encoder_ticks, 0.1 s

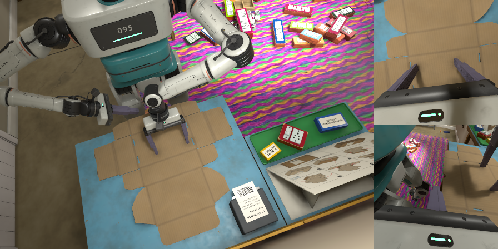R joints 51 77 -100 138 -92 23 -52, 215 -86 14, -1 78 -63, 100 1 0, 0. L joints 92 15 -111 110 -115 73 -77, 425 21 18, 32 1 -95, 2 -100 0, 120. Torso joints 341. Base. Camera 811 48 917, -45 6 -89, 30 95 -9
2629,2922,910,3614,996,2311,1457,0,3090,2214,783,3299,738,2882,1174,120,341,0,0,2048

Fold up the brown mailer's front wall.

2634,2897,895,3579,1017,2301,1429,0,3079,2212,775,3290,732,2871,1171,120,339,0,0,2048
